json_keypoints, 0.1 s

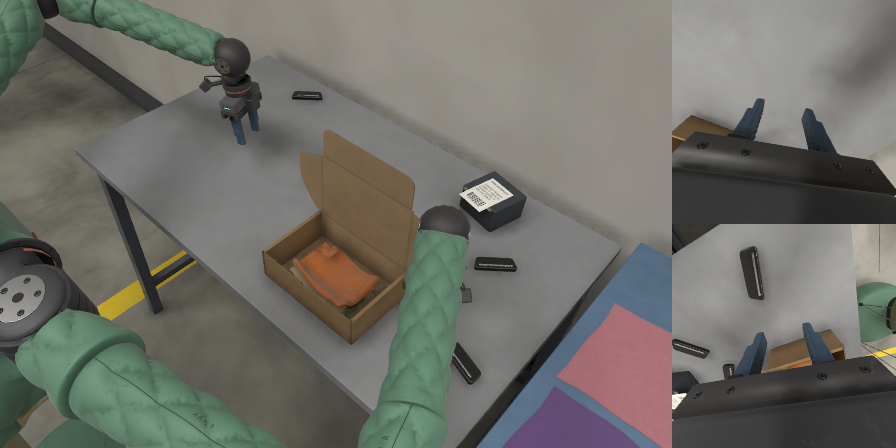R 623 -570 158, 0 1 -100, -99 17 0, 51. L 728 85 172, 3 -9 -100, 96 29 1, 54. Base. Camera 25 -889 1052, 51 48 -72, 69 -72 1
{"right": {"points": [623.1, -570.2, 277.8, 658.0, -575.7, 157.7, 588.0, -563.5, 157.8]}, "left": {"points": [724.1, 95.2, 291.1, 763.2, 95.4, 171.9, 692.7, 74.1, 171.4]}, "base": [0.0, 0.0, 0.000]}

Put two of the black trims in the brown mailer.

{"right": {"points": [628.2, -585.7, 273.7, 664.8, -592.0, 153.6, 591.2, -577.8, 153.9]}, "left": {"points": [757.7, 121.5, 287.5, 798.1, 122.1, 168.7, 728.7, 97.7, 167.8]}}
